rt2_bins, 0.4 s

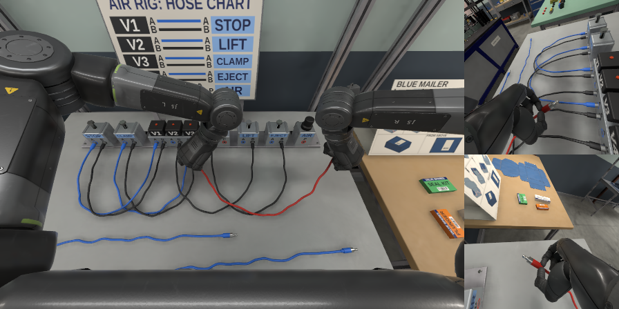R 375 -315 971, 27 1 -96, -55 -82 -16, 0, tips 18 38 106, 19 53 107, 7 45 63, -10 42 56, -22 42 51. L 374 108 972, 27 1 -96, 56 -82 15, 0, tips 17 -42 106, 19 -58 108, 6 -45 62, -10 -43 55, -22 -42 50. Base. Head 0 54. Camera 71 -2 1425, 58 0 -82, 0 -100 0

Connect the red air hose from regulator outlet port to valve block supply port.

0 143 138 113 136 140 184 255 128 126 131 128 130 130 128 128 128 128 129 128 128 128 128 143 95 113 125 143 71 255 128 130 130 128 126 130 128 128 128 128 128 128 128 128 128 128 128 128 128 128
